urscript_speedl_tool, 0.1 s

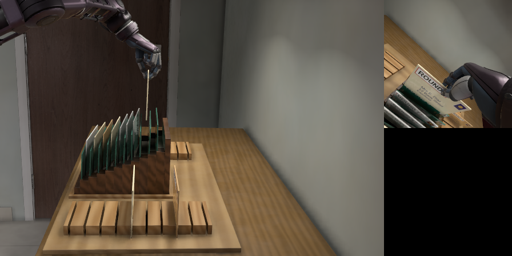R -112 199 1275, 4 100 -1, 99 -4 10, 0, tips 12 33 104, 20 44 105, 5 44 105, -8 35 47, -18 35 43. Base. Camera 521, 1 26 96, 100 -4 0

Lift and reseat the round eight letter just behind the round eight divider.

speedl(in_tool([0.005, -0.020, 0.029, -0.10, 0.08, -0.08]), a=5)
rq_move(255)
set_thumb([0.000, 0.000, 0.000])
set_index([0.000, 0.000, 0.000])
set_middle([0.000, 0.000, 0.000])
set_ring([0.000, 0.000, 0.000])
set_little([0.000, 0.000, 0.000])
set_base([0.000, 0.000, 0.00])
